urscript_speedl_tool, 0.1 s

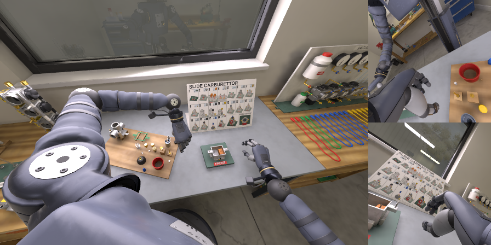R 315 561 327, -14 70 70, 8 -70 71, 23, tips 15 28 125, 24 66 125, 6 65 125, -10 40 66, -21 40 59. L -24 535 325, 0 100 0, -39 0 92, 28, tips 15 -17 125, 15 -77 126, 6 -43 74, -10 -40 66, -21 -39 60. Base. Head 32 48. Camera 632, 0 74 67, 100 0 0

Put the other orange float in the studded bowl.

speedl(in_tool([0.000, 0.000, 0.000, 0.00, 0.00, 0.00]), a=5) # right
rq_move(194) # right
set_thumb([0.000, 0.000, 0.000]) # right
set_index([0.000, 0.000, 0.000]) # right
set_middle([0.000, 0.000, 0.000]) # right
set_ring([0.000, 0.000, 0.000]) # right
set_little([0.000, 0.000, 0.000]) # right
speedl(in_tool([0.216, 0.096, 0.023, 0.07, 0.02, -0.20]), a=5) # left
rq_move(182) # left
set_thumb([0.000, 0.000, 0.000]) # left
set_index([0.000, 0.000, 0.000]) # left
set_middle([0.000, 0.000, 0.000]) # left
set_ring([0.000, 0.000, 0.000]) # left
set_little([0.000, 0.000, 0.000]) # left
set_base([0.000, 0.000, 0.00])
set_head([0.00, 0.00])
